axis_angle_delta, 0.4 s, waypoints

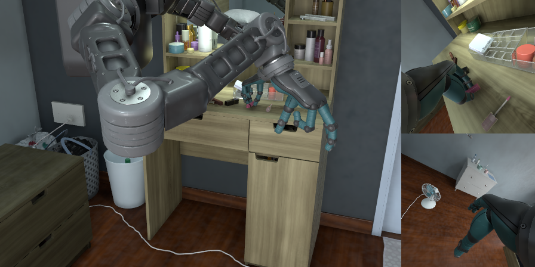R 466 -298 1034, 0 0 -100, 83 -56 0, 96, tips 15 -12 123, 23 106 124, 6 106 125, -10 40 66. L 374 633 777, 0 0 -100, 84 -54 0, 11, tips 15 -34 124, 24 -60 125, 6 -60 125, -10 -43 56. Base. Camera 341 -1190 1417, -9 91 -40, 100 10 0

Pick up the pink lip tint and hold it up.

right position: 0.0 0.0 0.0; thumb: 0.0 0.0 0.0; index: 0.0 0.0 0.0; middle: 0.0 0.0 0.0; ring: 0.0 0.0 0.0
left position: -0.6 -0.8 -0.4; rotation: 0.03 0.02 1.00 10.5; gripper: 0.0; thumb: 0.1 -1.6 -0.6; index: -0.1 0.8 -0.3; middle: 0.0 0.7 -0.4; ring: 0.0 0.0 0.0
base: 0.0 0.0 0.0
